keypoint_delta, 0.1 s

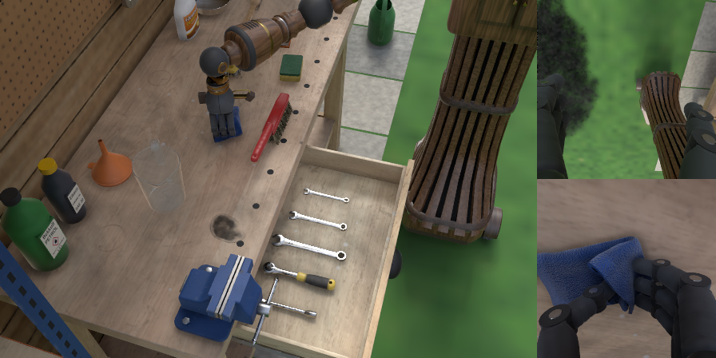R -181 1163 1122, 1 100 -3, 4 -3 -100, 17, tips 0 -19 142, 23 16 144, 0 15 144, -23 15 144. L 860 896 853, 0 100 0, -95 0 32, 126, tips 0 76 145, 23 -74 147, 0 -74 147, -23 -74 147. Camera 1350, -4 78 62, 100 5 0

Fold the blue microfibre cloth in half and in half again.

R500500498501501481500501514t500511497i500492499m500491499r500492499 L500500500
